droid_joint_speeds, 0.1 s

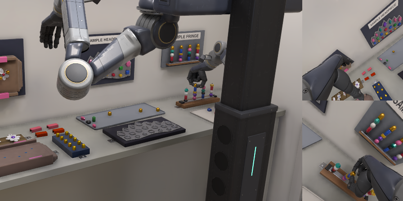R joints 73 13 -54 109 27 -80 -20, 454 -297 900, 4 2 -100, 99 13 4, 3, tips 18 33 106, 18 59 108, 7 43 68, -9 40 61, -21 40 54. L joints 91 69 -43 116 79 -104 10, 355 401 1149, 0 0 -100, -100 0 0, 96, tips 15 12 123, 21 -106 124, 4 -106 125, -13 -107 122, -28 -104 102. Torso joints 625. Base. Camera -941 947 1434, 77 -55 -31, -57 -82 6

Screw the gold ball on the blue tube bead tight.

[-0.70, -0.22, -0.14, 0.17, -1.97, -0.14, 2.43, 1.00, 0.000, 0.000, 0.000, 0.000, 0.000, 0.000, 0.000, 0.000, 0.000, 0.001, 0.000, -0.014, 0.002, -0.002, -0.014, 0.00, 0.00, 0.00, 0.00, 0.00, 0.00, 0.00, 0.00, 0.000, 0.000, 0.000, 0.000, 0.000, 0.000, 0.000, 0.000, 0.000, 0.000, 0.000, 0.000, 0.000, 0.000, 0.000, 0.000, 0.000, 0.000, 0.00]
